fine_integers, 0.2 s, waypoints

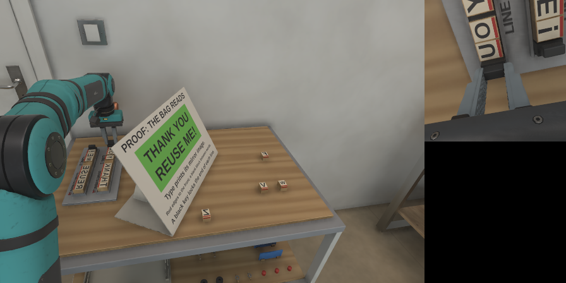R 891 65 68, -2 0 -100, -9 100 0, 23. Camera 47 -225 631, 82 -11 -56, -9 -99 5
89096,6495,6828,1458,-31219,2,2293

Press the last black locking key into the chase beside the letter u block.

88322,6437,6712,1456,-31215,0,1371
